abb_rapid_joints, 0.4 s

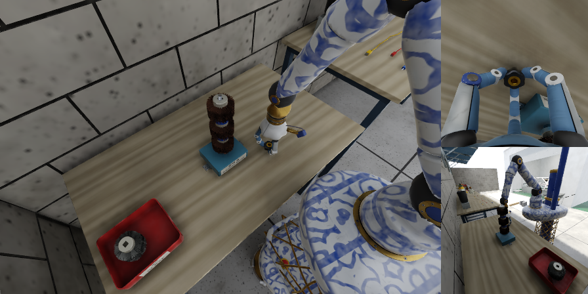R joints -6 37 6 122 -9 22 -82, 436 70 31, -1 0 -100, -19 98 0, 29, tips 0 -23 146, 20 11 146, -19 11 146. Torso joints 504. Base. Camera 114 390 669, 52 -20 -83, -42 -90 -5
MoveAbsJ [-5.7,37.3,5.7,121.5,-9.4,21.8,-81.7], vmax, fine, tool0;
g_MoveTo 29.2;
Set_thumb [0.0,-23.2,146.0];
Set_index [19.8,11.1,146.1];
Set_middle [-19.0,11.0,145.7];
Set_torso [503.9];
Set_base [0.0,0.0,0.0];

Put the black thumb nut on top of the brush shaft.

MoveAbsJ [-0.3,27.1,13.4,121.0,-11.4,33.2,-94.2], vmax, fine, tool0;
g_MoveTo 14.4;
Set_thumb [0.0,-11.3,141.4];
Set_index [4.4,1.7,138.7];
Set_middle [-3.8,2.5,138.4];
Set_base [0.0,0.1,0.0];
